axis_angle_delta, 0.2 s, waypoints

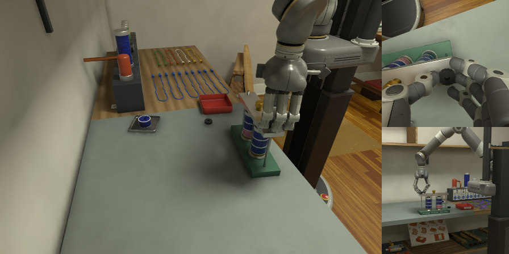R 438 420 193, 0 0 -100, 37 93 0, 25, tips 0 -22 175, 30 15 176, 0 27 179, -30 15 176. Base. Camera 781 907 548, -19 -81 -56, -97 23 -1

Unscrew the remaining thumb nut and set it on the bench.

position: 0.3 0.1 0.0; rotation: 0.01 0.02 1.00 26.5; gripper: 1.1; thumb: 0.0 1.2 -0.5; index: 0.0 0.1 0.0; middle: 0.0 -1.4 -0.4; ring: 0.0 0.1 0.0
base: 0.0 0.0 0.0
